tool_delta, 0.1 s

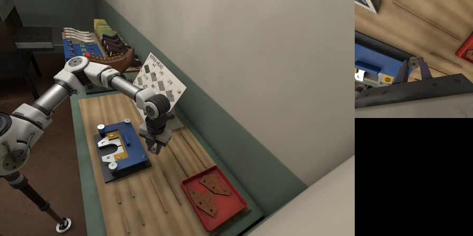R -15 545 424, 0 100 1, 92 0 -38, 27. Base. Camera 649, 10 65 76, 99 -15 0

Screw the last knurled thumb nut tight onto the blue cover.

R481483492500500444473 B500500500
